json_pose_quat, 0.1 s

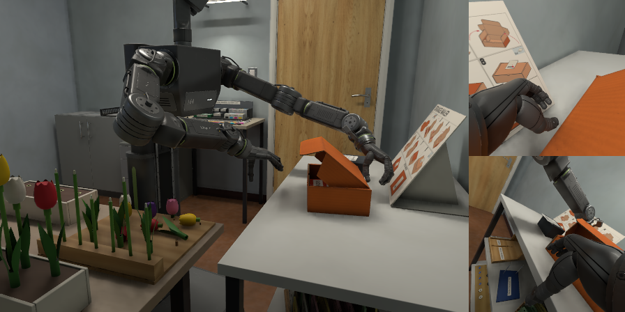R 389 -30 106, 13 31 -94, 62 71 32, 81, tips 13 -10 103, 17 89 104, 3 89 105, -10 90 102, -24 88 86. L 718 29 115, -3 -50 -86, -98 17 -7, 25, tips 13 -20 104, 18 -58 105, 4 -58 105, -10 -59 102, -24 -60 92. Base. Camera 819 -1019 413, -47 85 -23, 88 48 0
{"right": {"position": [0.389, -0.030, 0.106], "rotation": [0.009, 0.338, 0.925, 0.171], "gripper": 0.081, "thumb": [0.013, -0.010, 0.103], "index": [0.017, 0.089, 0.104], "middle": [0.003, 0.089, 0.105], "ring": [-0.010, 0.090, 0.102], "little": [-0.024, 0.088, 0.086]}, "left": {"position": [0.718, 0.029, 0.115], "rotation": [0.176, 0.615, -0.744, 0.191], "gripper": 0.025, "thumb": [0.013, -0.020, 0.104], "index": [0.018, -0.058, 0.105], "middle": [0.004, -0.058, 0.105], "ring": [-0.010, -0.059, 0.102], "little": [-0.024, -0.060, 0.092]}, "base": [0.000, 0.000, 0.000]}

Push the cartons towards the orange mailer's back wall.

{"right": {"position": [0.423, -0.044, 0.116], "rotation": [0.076, 0.430, 0.876, 0.207], "index": [0.018, 0.089, 0.105], "middle": [0.004, 0.089, 0.105]}, "left": {"position": [0.719, 0.029, 0.115], "thumb": [0.012, -0.020, 0.104], "index": [0.017, -0.059, 0.105], "ring": [-0.011, -0.059, 0.102]}}
